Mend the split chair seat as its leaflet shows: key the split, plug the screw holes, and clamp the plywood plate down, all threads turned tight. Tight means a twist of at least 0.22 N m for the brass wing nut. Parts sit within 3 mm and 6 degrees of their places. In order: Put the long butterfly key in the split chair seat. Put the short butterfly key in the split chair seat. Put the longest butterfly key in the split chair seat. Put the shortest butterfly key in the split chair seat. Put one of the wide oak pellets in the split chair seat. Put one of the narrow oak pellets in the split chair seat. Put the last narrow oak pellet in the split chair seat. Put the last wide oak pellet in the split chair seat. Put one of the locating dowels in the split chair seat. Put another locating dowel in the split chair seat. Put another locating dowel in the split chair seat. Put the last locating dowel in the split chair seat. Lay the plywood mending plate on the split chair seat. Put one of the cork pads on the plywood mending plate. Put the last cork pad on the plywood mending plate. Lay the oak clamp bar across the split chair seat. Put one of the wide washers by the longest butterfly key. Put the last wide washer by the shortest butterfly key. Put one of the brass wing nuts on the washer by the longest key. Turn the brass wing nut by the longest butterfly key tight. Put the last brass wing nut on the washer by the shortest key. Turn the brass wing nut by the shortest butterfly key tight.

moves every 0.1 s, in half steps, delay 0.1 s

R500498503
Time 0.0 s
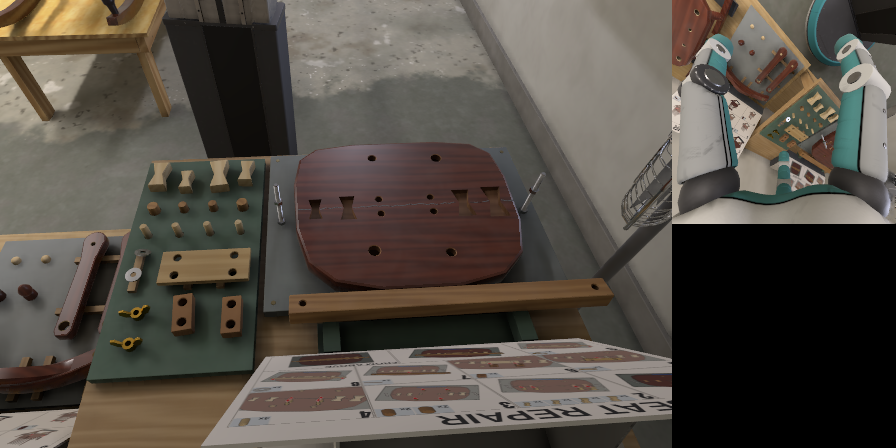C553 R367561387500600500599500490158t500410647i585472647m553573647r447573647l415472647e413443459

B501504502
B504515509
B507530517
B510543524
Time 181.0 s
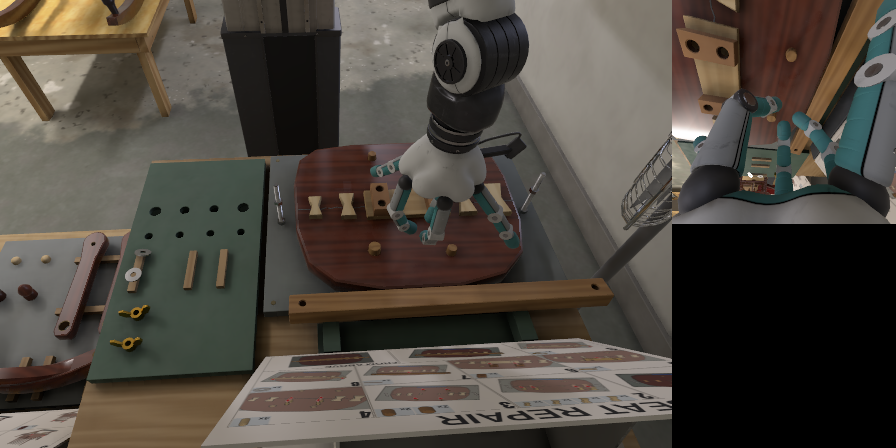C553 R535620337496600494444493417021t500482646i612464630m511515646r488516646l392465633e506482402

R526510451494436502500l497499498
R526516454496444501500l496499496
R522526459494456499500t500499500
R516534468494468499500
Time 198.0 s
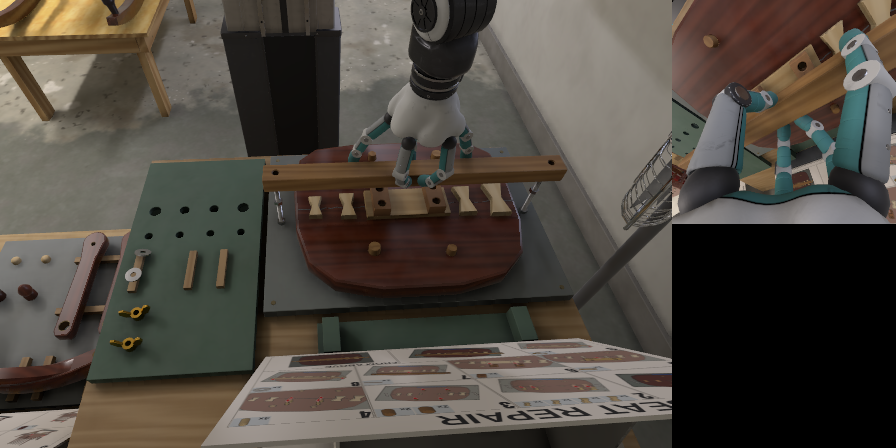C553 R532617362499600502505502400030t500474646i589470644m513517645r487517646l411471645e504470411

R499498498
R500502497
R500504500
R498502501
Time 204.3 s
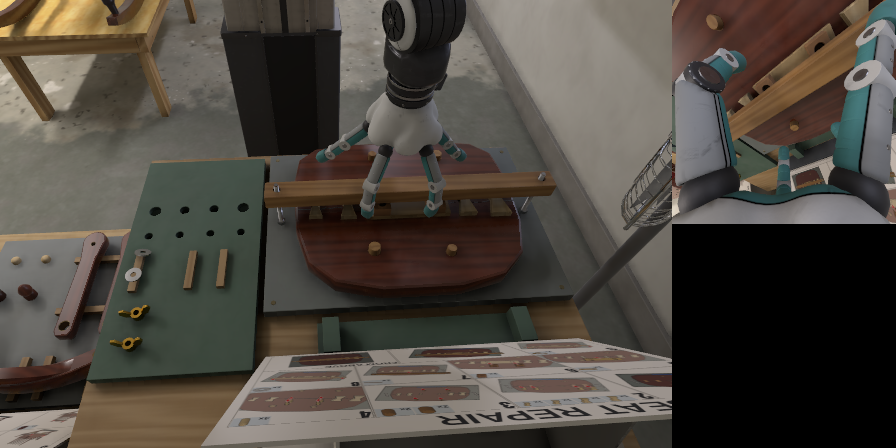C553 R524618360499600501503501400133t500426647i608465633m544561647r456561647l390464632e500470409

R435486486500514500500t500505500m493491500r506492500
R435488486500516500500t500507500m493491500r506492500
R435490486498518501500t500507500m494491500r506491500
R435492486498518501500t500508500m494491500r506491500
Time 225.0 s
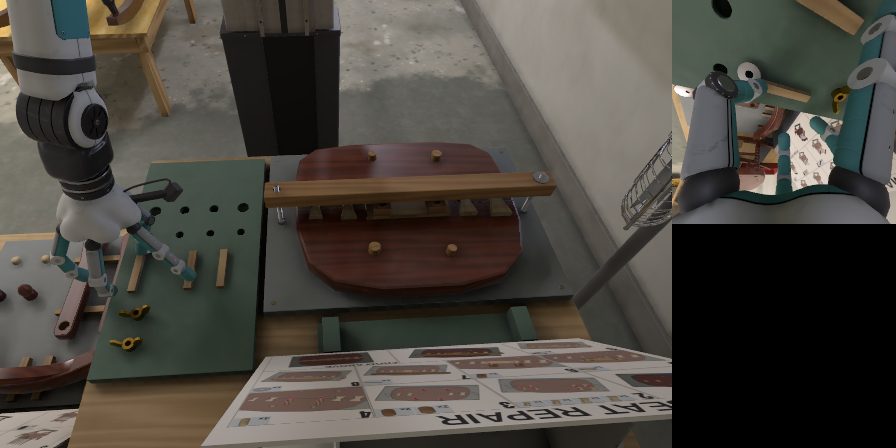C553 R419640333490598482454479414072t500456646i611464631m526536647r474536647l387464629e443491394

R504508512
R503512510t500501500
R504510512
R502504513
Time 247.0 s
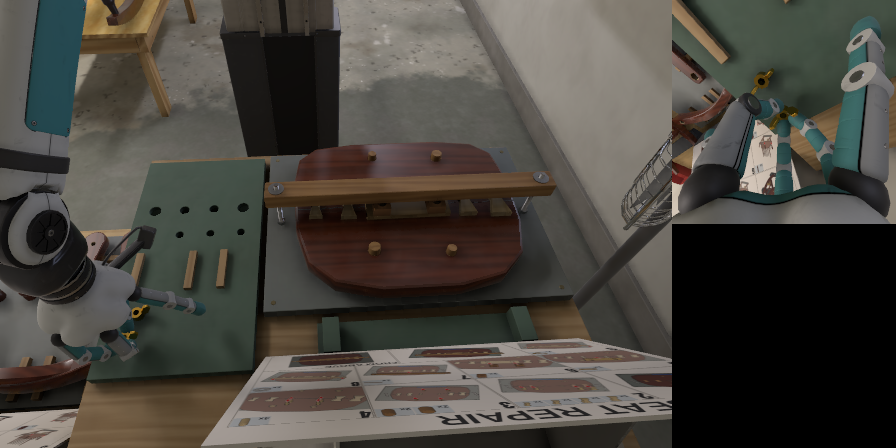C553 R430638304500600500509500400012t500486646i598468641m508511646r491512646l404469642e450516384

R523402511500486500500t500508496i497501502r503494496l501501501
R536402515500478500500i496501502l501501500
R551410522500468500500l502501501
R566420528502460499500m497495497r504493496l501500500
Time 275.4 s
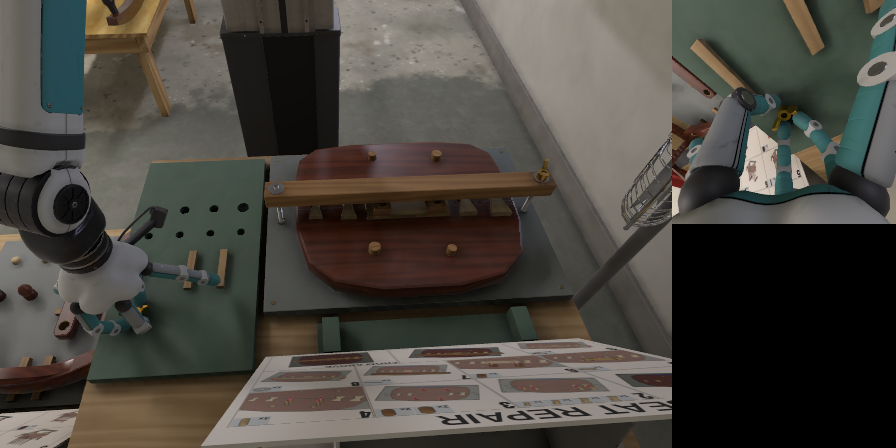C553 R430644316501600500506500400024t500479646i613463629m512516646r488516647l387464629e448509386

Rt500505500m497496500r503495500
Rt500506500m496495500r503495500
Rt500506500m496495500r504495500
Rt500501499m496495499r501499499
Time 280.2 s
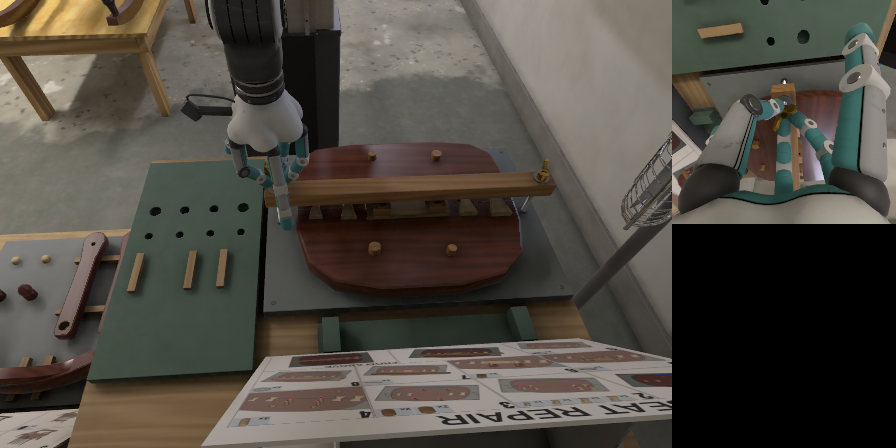C553 R479618360501600500584500555011t500486647i594469643m508511647r492511647l411471645e475465407

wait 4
R497498502
hold
Ri500500499m493492494
hold
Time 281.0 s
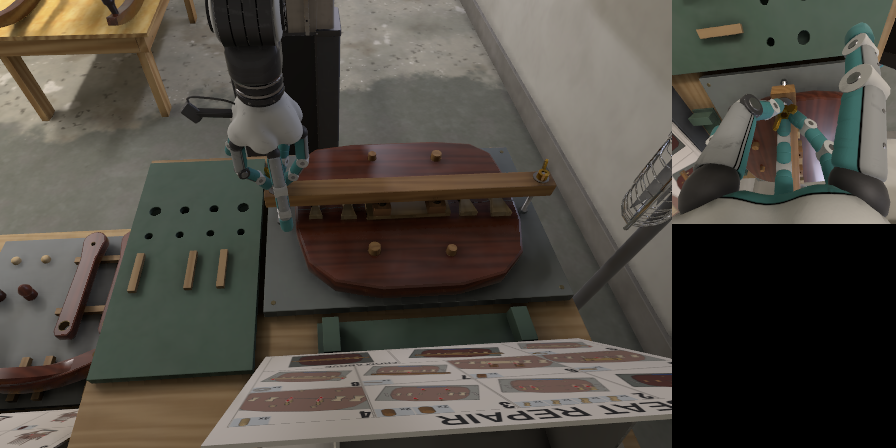C553 R479619360501600499584500555011t500486647i594469643m508511647r492511647l411471645e475466407

Ri499500500
Ri496501502
R497502502
R497506502
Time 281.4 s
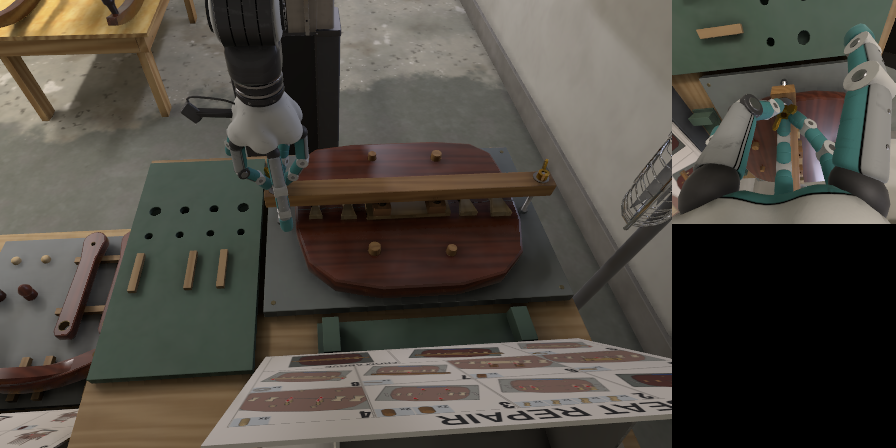C553 R479619360501600499584500555011t500486647i592470644m508511646r492511647l411471645e475466407

R498506501
R498506501
hold
hold
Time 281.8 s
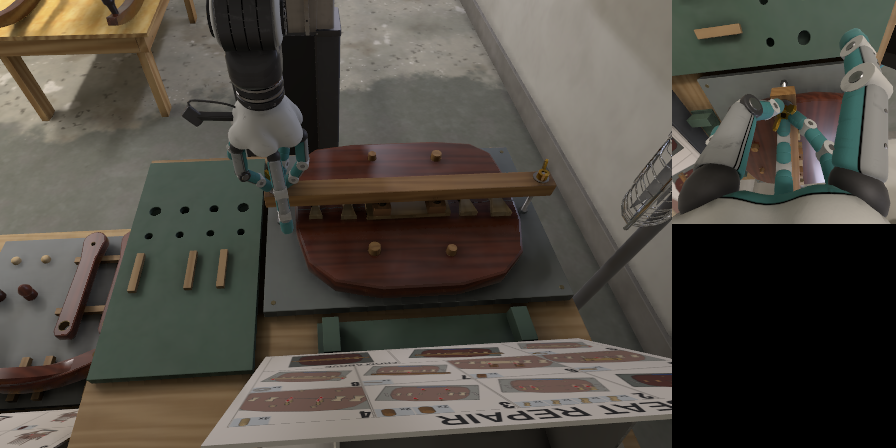C553 R479620360501600500583500555011t500487646i590471645m508511646r491511647l411471645e475467406

R498500501500526500500
R497500500500554500500
R496500501500578500500
R496500501500594500500
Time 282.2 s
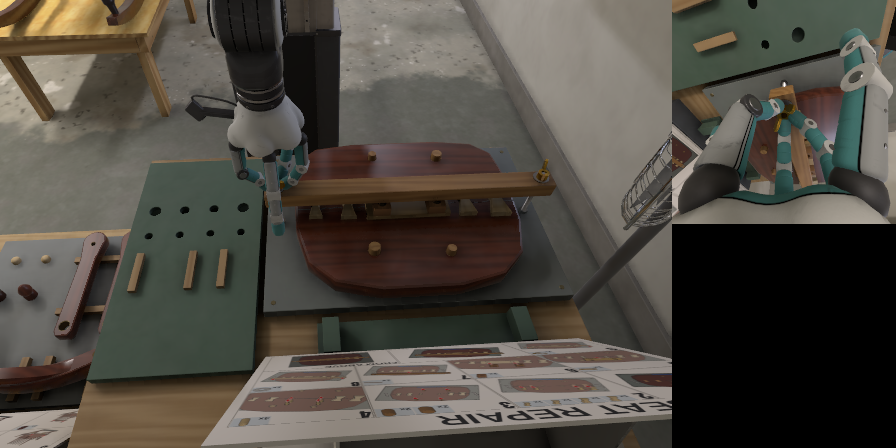C553 R479620360500600500592500538011t500487646i590471645m508510646r492511647l411471645e475467406

R496500501500602500500
R496500501500602500500
R496500501500602500500t500510495r505489494
R494500502500604500500
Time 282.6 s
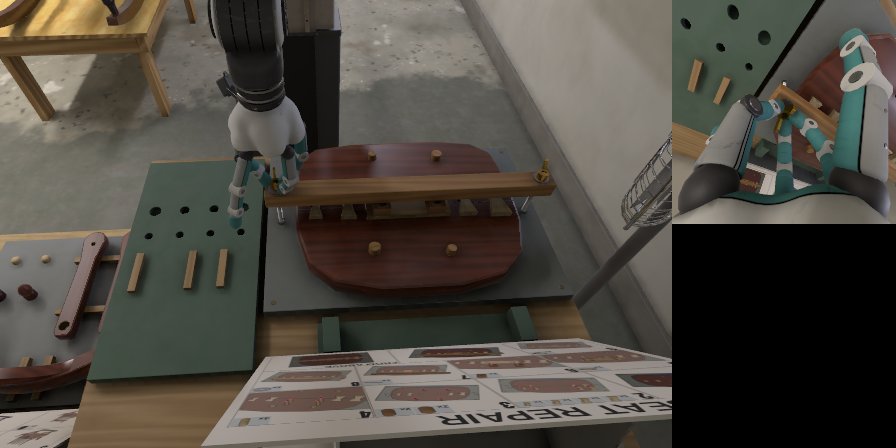C553 R479620360500600499595500467011t500487646i590471645m509511646r493512647l411471645e475467406

R494500502500604500500
R494500502500604500500
R495500504500590500500m491493494r503488494
R495500504500552500500
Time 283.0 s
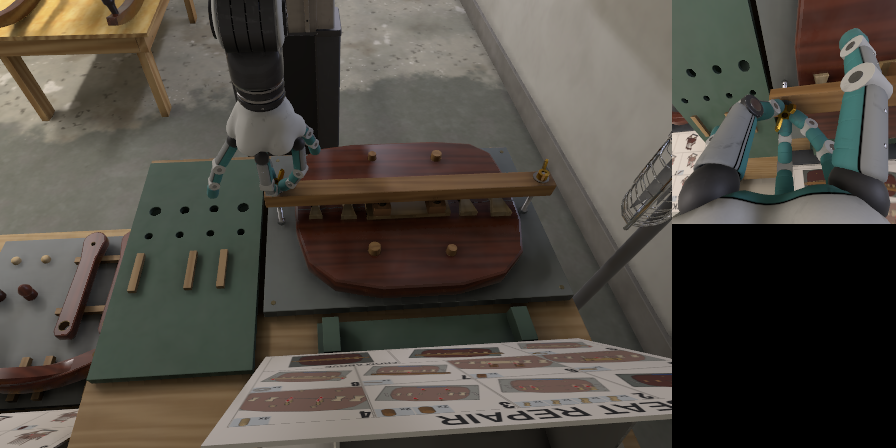C553 R479620360499600500545500411011t500487647i590471645m509511646r494512647l411471645e476467406

R495500504500518500500
hold
hold
R497498502
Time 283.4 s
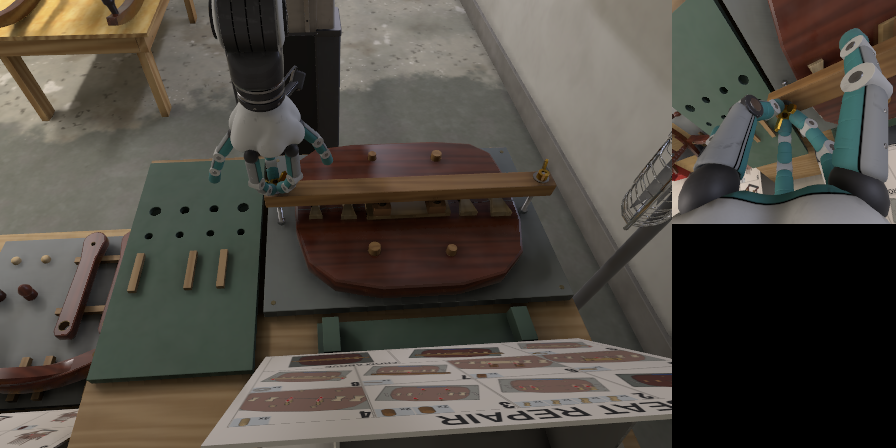C553 R479620360499600500523500403011t500487647i590471645m509511646r493512647l411471645e476467406

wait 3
Rt500508496m493495496r502491496
Rt500503499m498498499r501497499
R494500502t500499500m501500500r500501500
Rm500501500
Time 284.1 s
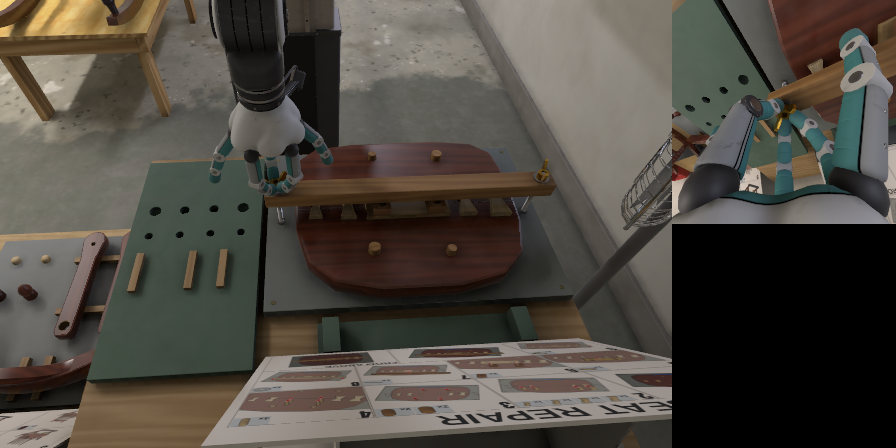C553 R479620360499600500523500403012t500486647i590471645m509511647r493512647l411471645e476467406

Rt500499499m500501499r499500499
Rr498500500
R497498502t500497500m501502499r497502500
Rt500493500i508498496m503506500r494505500l492497496
Rt500491500i513496492m505510500r491508500l487496492
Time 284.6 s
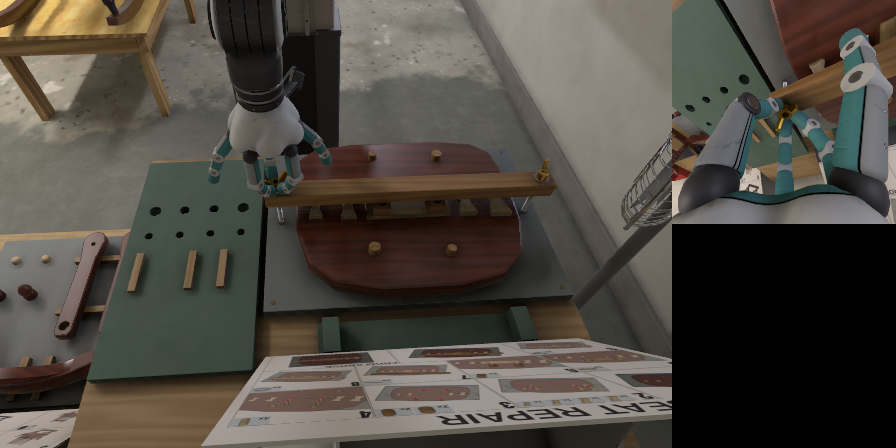C553 R479621360499600500523500403017t500484647i590471645m511513646r492514647l411471645e475467406

Rt500490500i516495489m505509501r490510500l484495489
Ri513496491m503505500r495506500l485495489
Ri510497493r499502500
Rt500499500i506498495l493498495
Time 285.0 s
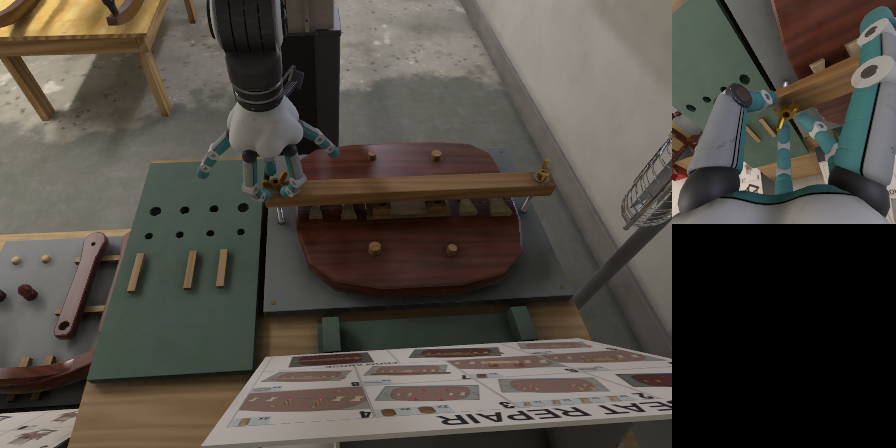C553 R478620360499600500523500403039t500473647i606466635m516522647r483523646l394466635e475467406

Ri503499497
Ri503499497
R509492498l499499499
R520488493l498499498
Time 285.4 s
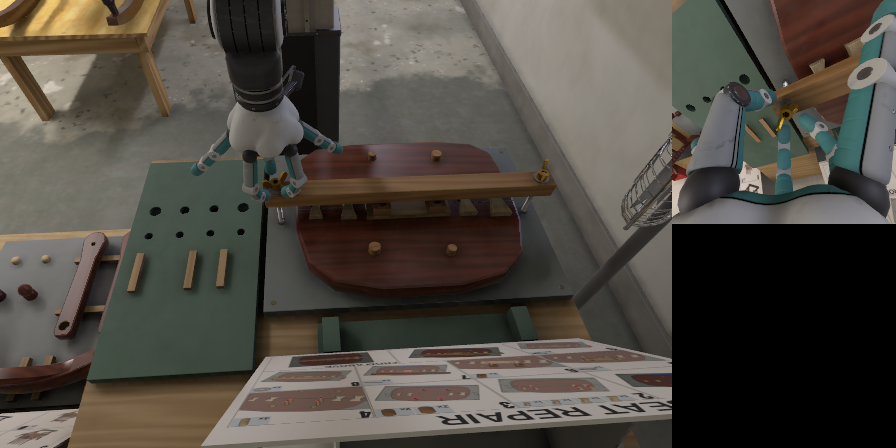C553 R479620360499600500523500403040t500472647i611464631m516523646r484523646l389464631e475467406

R529488486
R532492476499496498500l499500499
R522496459499492498500
R501498444500490500500
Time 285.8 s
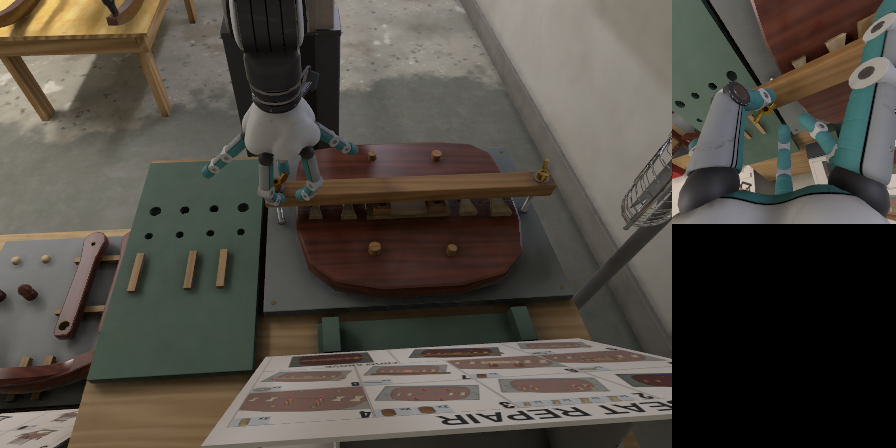C553 R485619355500600500525500403041t500470647i611464631m516523646r484523646l387463629e479467406

R471498454500488500500t500503499
R446498478499484498500t500505498
R445498520499482498500t500505498
R463500555500480500500
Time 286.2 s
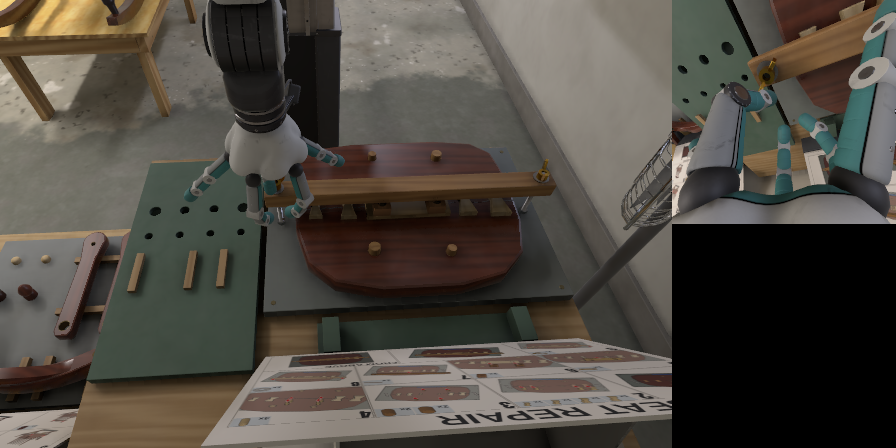C553 R479618348500600500535500406038t500474646i611464631m516523646r484523646l387463629e476470403

R503500565500476500500t500498501
R540500555500474500500
R563500521500472500500t500496502
R562500486500470500500
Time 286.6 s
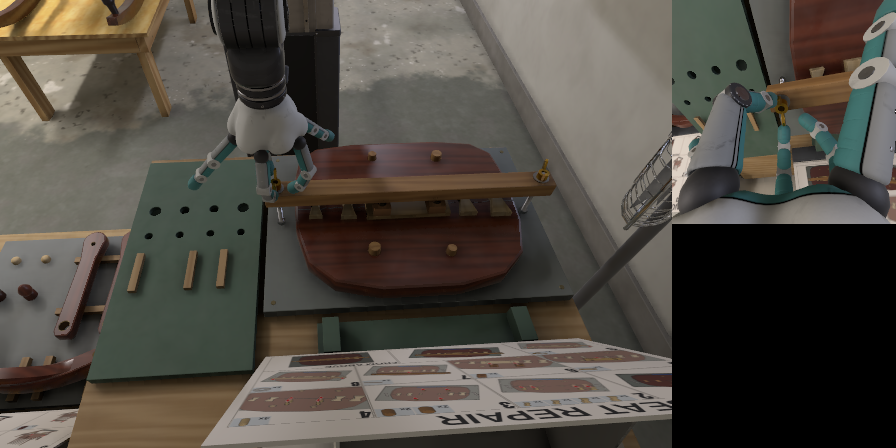C553 R482619359500600500551500414038t500474646i611464631m516523646r484523646l387463629e476466406

R535500457500470500500t500498500
R501500444500470500500
R464498462500468500500t500503499
R444498492499466498500
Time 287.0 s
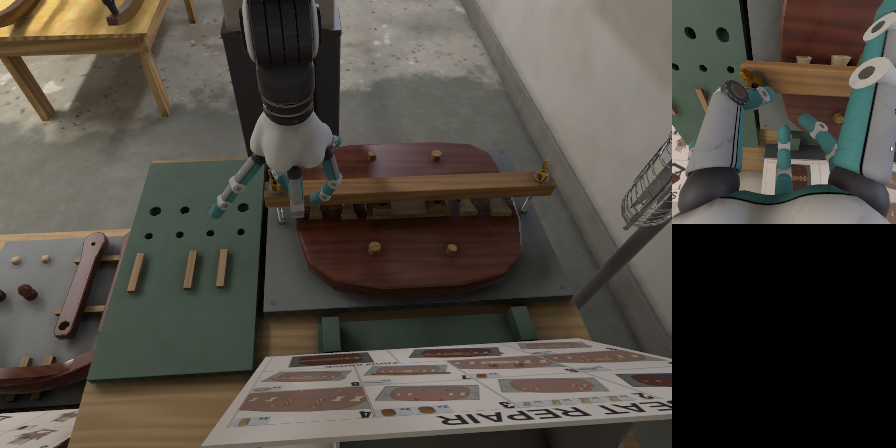C553 R488619351499600500570501428042t500469647i611464631m516523646r484523646l387463629e480469404

R448498531499464498500t500502500
R470500564500464500500
R512498570498464501500t500498501
R546498556500464500500t500497501
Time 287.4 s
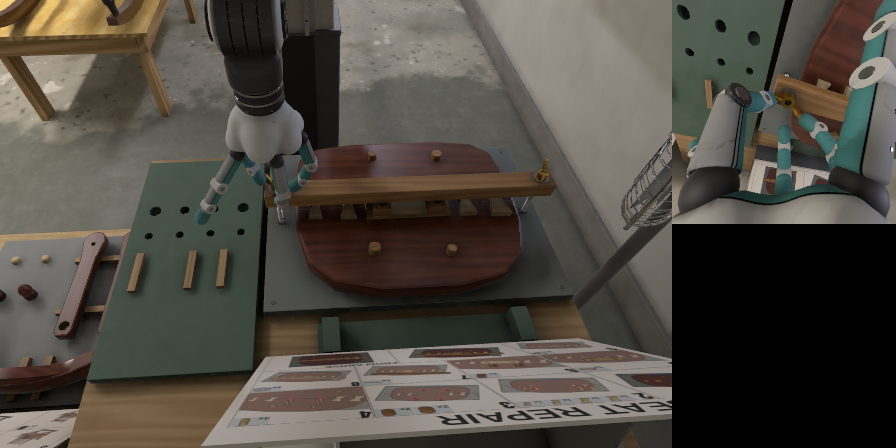C553 R480619358500600500586500449038t500474646i611464631m516523646r484523646l387463629e476467405

R560500518500464500500
R556500481500466500500
R525500457500466500500
R488498450500466500500t500503499
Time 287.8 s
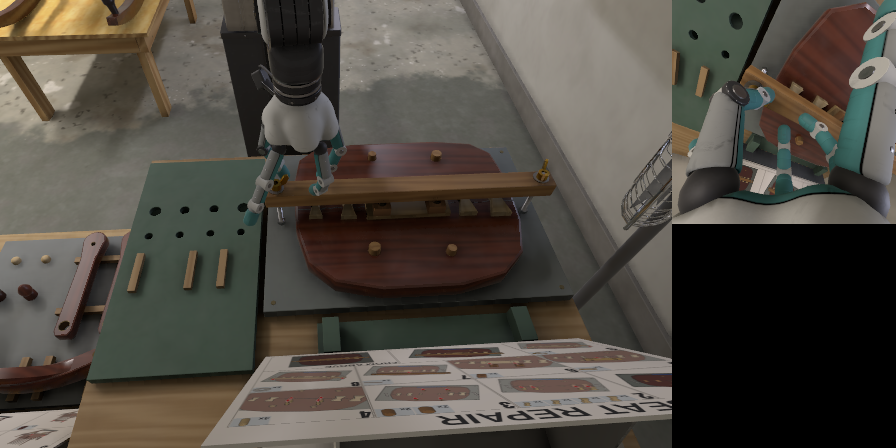C553 R491619360499600500597501474042t500469648i612464630m516523646r484523646l387463629e482466407

R453498470499468498500t500504499
R436498500499468498500
R446500542500468500500
R476498568500470500500t500497501
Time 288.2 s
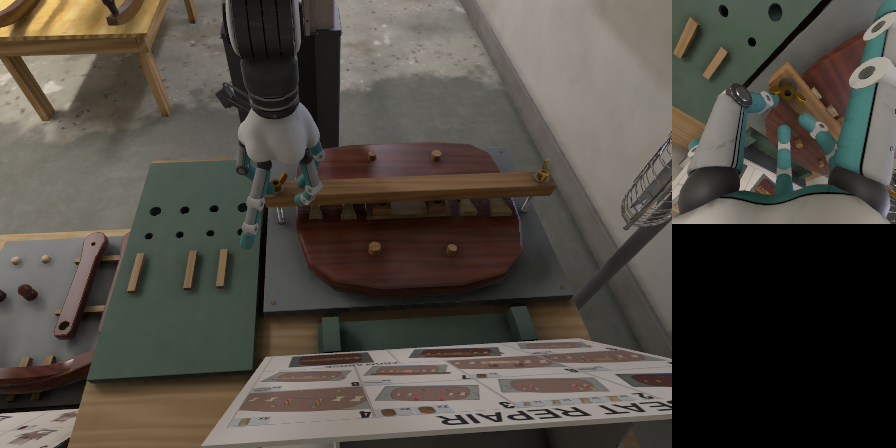C553 R482619355500600500600500499038t500475646i612464630m516523646r484523646l387463629e478468405

R516498568500474500500t500497501
R546500548500476500500t500497500
R556500508500476500500t500499500
R547500470500478500500t500501499
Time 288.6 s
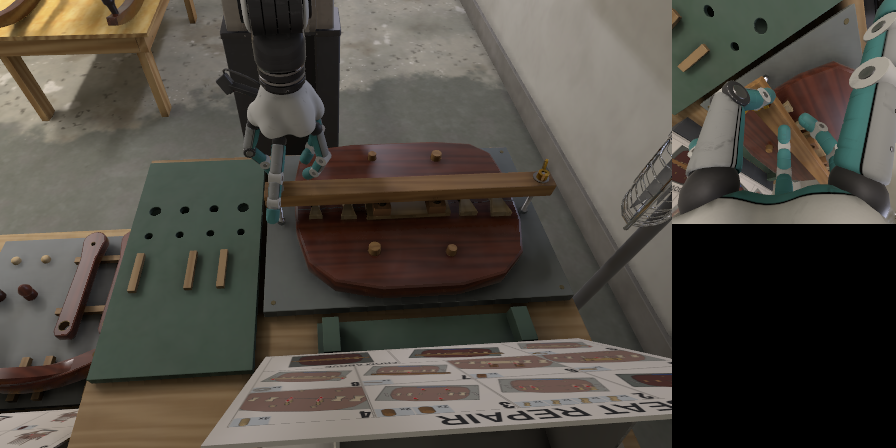C553 R487619367500600500598500519042t500469647i612464630m516523646r484523646l387463629e479464409

R514498448500482500500t500503499
R478498447500484500500
R449498471499486498500t500502500
R436500505500490500500t500499501
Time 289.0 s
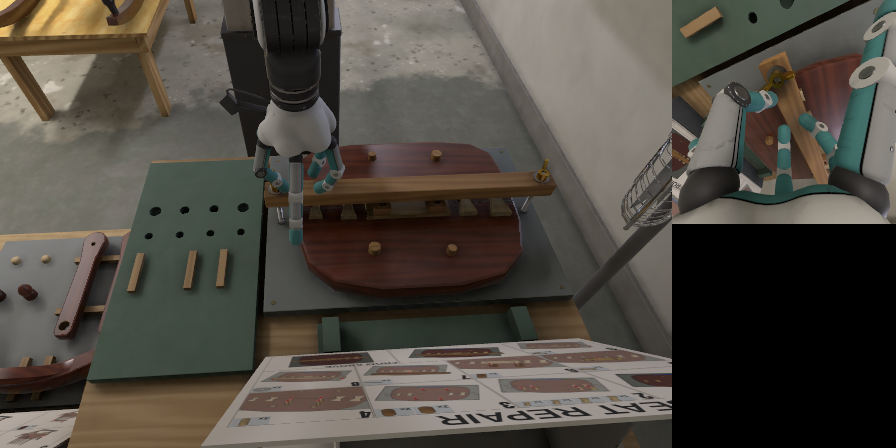C553 R488619357499600499595501532038t500474645i612464630m516523646r484523646l387463629e482467406

R453500530500494500500t500497501
R476500542t500494502
R492498536t500495502
R497500527t500496502
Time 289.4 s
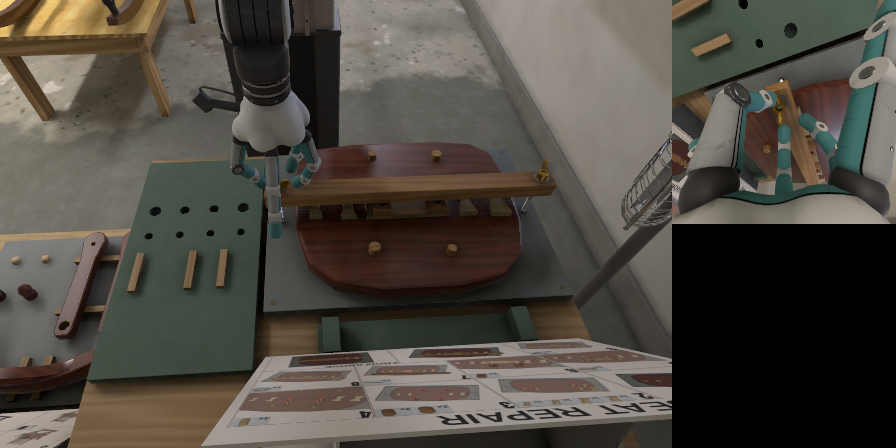C553 R481619362500600499593501536040t500472646i612464630m516523646r484523646l387463629e477465407

R492502509
R482504493t500501500
R486502491t500502499
Rt500502499
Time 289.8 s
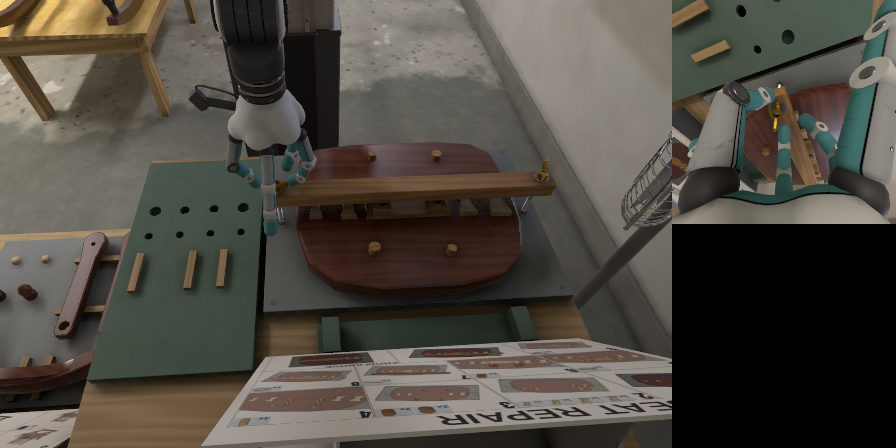C553 R479620362500600500593501536041t500470648i612464630m516523646r484523646l387463629e476465407

R498498501500500500500t500502499
R498498501
R498498501500496500500
R498498501499480498500
R500496500499464498500
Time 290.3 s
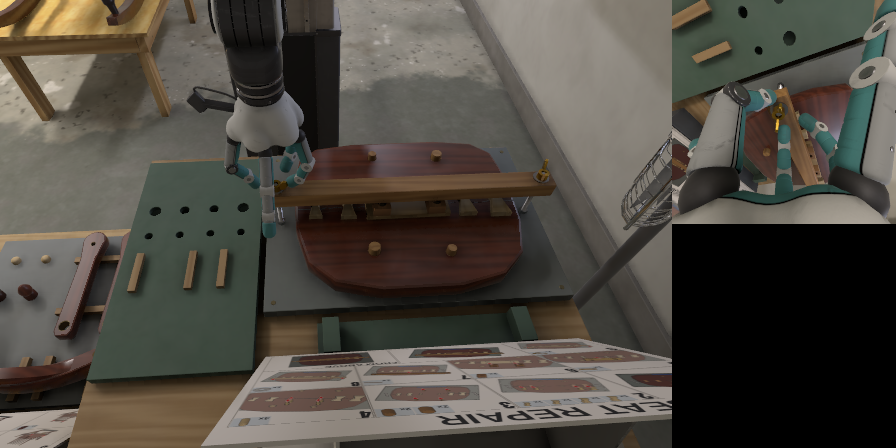C553 R479620362499600500593501537040t500472647i612464630m516523646r484523646l387463629e475466407

R500496500500472500500
hold
hold
hold
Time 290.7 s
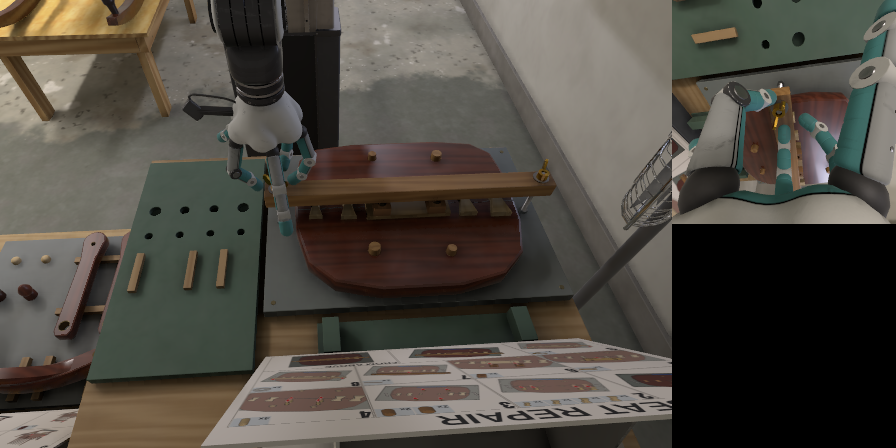C553 R479620361500600500585500553040t500472647i612464630m516523646r484523646l387463629e475466407

Rt500504500m498498500r502497500
R497498502500502500500t500505500m498497500r503496500
Rt500505500m498496500
R498498501500506500500t500505500m498496500r503496500
R500498500499522498500m497496500
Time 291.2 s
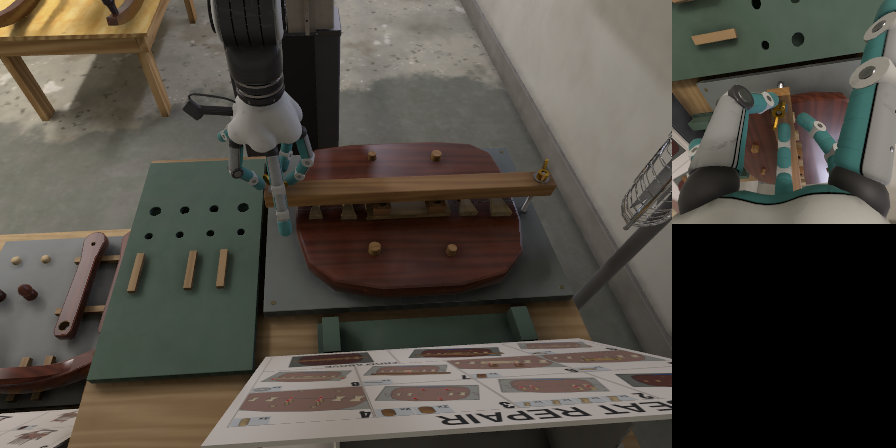C553 R479620361500600500585500552032t500476647i612464630m515520646r486519646l387463629e475466407

R501498502499540498500t500504498i501500499m498498499r502497499l501500500
R501498502500560500500t500512494i499500501m494492495r506491495l504501503
R502500503500576500500t500501500i501499499m499500500r500499500l499500500
R502500503502582499500t500506497i500500499m498498499r501495498l501500501
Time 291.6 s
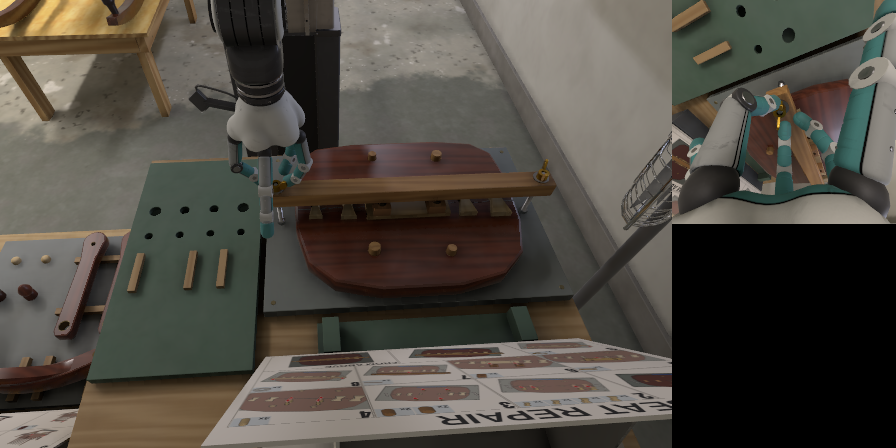C553 R479620361500600499597500526023t500480646i611464631m511515645r490517646l389464630e476466407

R502498503502584499500t500511494i497501502m497495497r503492496l504501503
R504498502500584500500t500513493i494502505m495493496r503490495l506502505
R504498502500584500500t500511494i494502505m497496498r502491496l506502505
R503498500500584500500t500510495i494502505r500493498l506502505
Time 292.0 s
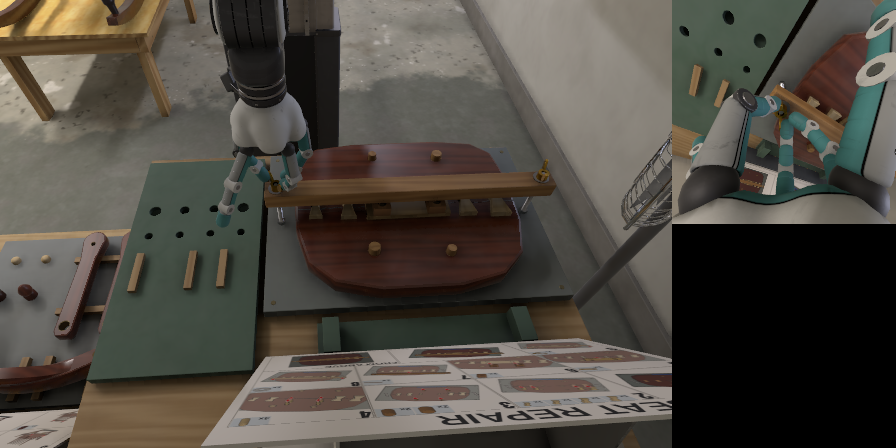C553 R480620361500600500594500465015t500482646i608465633m508510642r494515644l392465633e476466407

R504498499500586500500t500509496i494502504m500501501r499495499l506502504
R504498499500586500500t500507496i494502504m501502501r497495499l506502504
R503498498499584498500t500506497i494502504m501503502r496497500l506502504
R503498498499576498500t500504498i493502504m502504502r495498501l507502504
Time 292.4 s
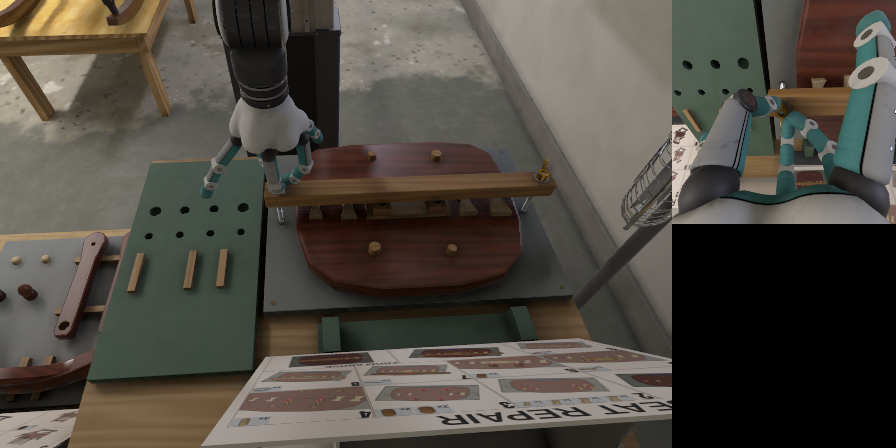C553 R480620360499600500555500417015t500481646i601467639m508509642r496515644l399467638e476466406

R503498498502570499500t500504498i494502504m501505502r494499501
R503498498502564499500t500503499i497501501m501504502l503501502
R500498497499558498500i502500499l498500500
R500498497499552498500t500505498i503499498m499501500l497499499
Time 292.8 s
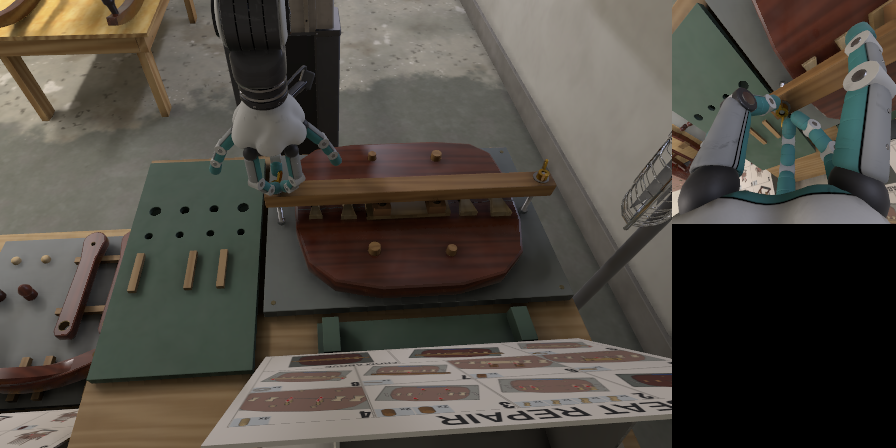C553 R480620360500600501506501400019t500480646i594469643m511513645r498515643l406469642e476466406

R502498499500548500500r492498502
R502500496500546500500t500505498i502499499
R502498496499542498500t500504498i502499499l499500499
R500498497497532500500i502499499l498499498
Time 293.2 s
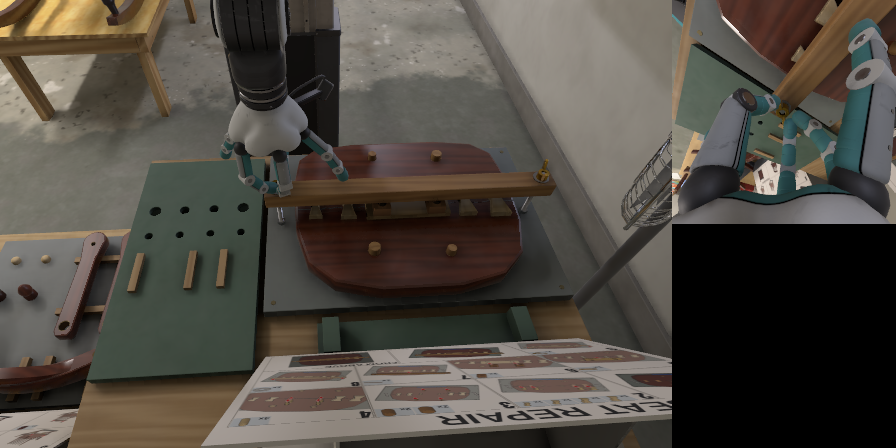C553 R480620359500600501472501404020t500480647i597468641m512514645r499516643l403468641e476467406

R500500497497522500500i502499499l497499498
R502498496499518498500m498500500
R502498496499518498500t500506497l499500500
R502500496499518498500i499501501m497499499r490497502l502501501
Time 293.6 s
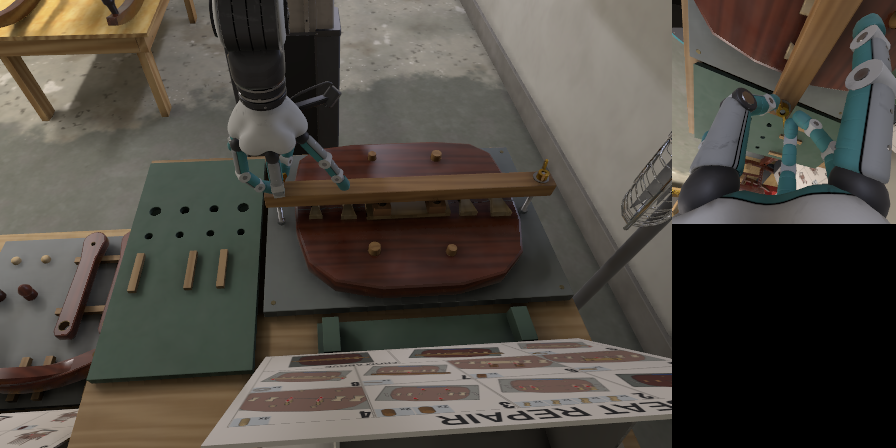C553 R480620359500600501456500410021t500479647i600467640m513514646r501516643l400467639e476467406

R502498496497518500500
R504498495497518500500t500506498l502501501
R504498495497518500500l502501501
R500498500500500500500
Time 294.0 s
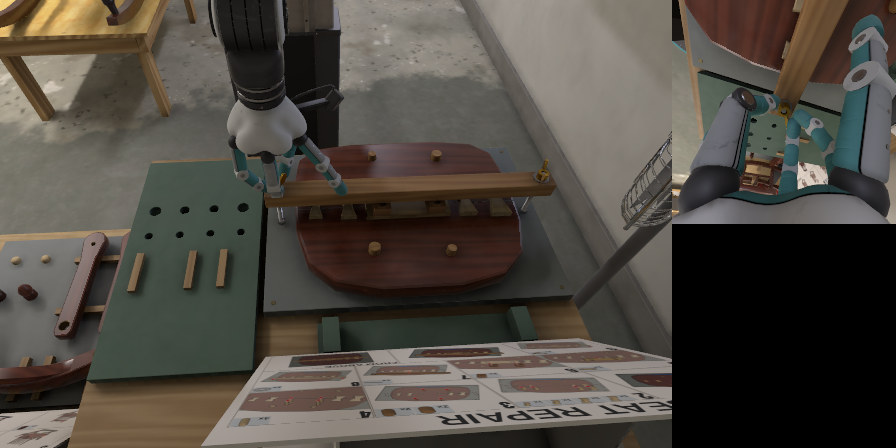C553 R479620360500600501447500415023t500479647i599468640m515513646r504517642l402468640e476467406

hold
hold
R500500500
hold
